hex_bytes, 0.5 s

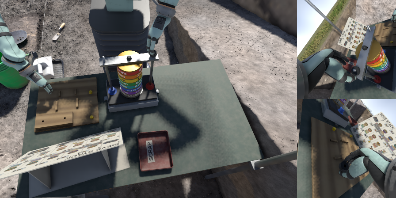R -468 813 468, 0 100 0, 77 0 -64, 21, tips 13 23 104, 17 58 105, 3 56 105. L 41 513 487, 0 100 0, 39 0 92, 42, tips 13 -12 104, 18 -67 105, 3 -67 105. Base. Camera 1587, 4 89 46, 100 -4 0

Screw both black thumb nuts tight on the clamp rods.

A43B0D3D380C801785EA78008008008008008008008008007FD8038008008008007A1800800800800800800800800800800800800
